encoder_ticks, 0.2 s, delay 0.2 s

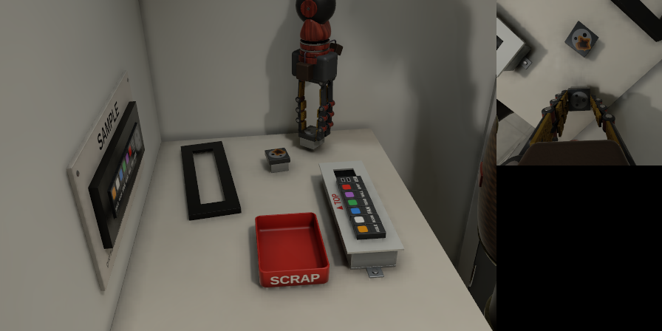R joints 5 22 37 92 0 28 -77, 569 -49 56, 1 0 -100, 94 -33 1, 46. Torso joints 263. Camera 301 942 544, 35 -79 -50, -92 -38 -5
2109,2301,2470,3095,2052,2365,1177,46,263

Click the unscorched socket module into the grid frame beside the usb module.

2067,2209,2457,3161,2051,2403,1119,32,263
